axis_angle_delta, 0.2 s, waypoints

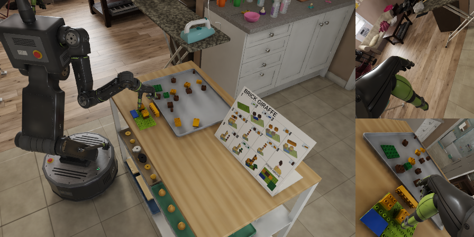R -13 -584 86, -6 -10 -99, 80 -60 1, 72, tips 15 -12 123, 16 105 124, 6 44 75, -10 41 66, -22 39 59. L 443 259 336, 0 0 -100, -100 0 0, 96, tips 15 12 123, 21 -106 124, 4 -106 125, -13 -107 122, -28 -104 102. Base. Camera -1135 -978 1070, 71 14 -69, 20 -98 0

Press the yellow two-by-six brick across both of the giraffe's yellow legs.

right position: 0.2 -0.3 -0.2; rotation: -0.30 0.17 0.94 15.4; gripper: 7.1; thumb: 0.0 0.0 0.0; index: 0.0 0.0 0.0; middle: 0.0 0.0 0.0; ring: 0.0 0.0 0.0; little: 0.0 -0.1 -0.1
left position: 0.0 0.1 0.0
base: 0.0 0.1 0.0
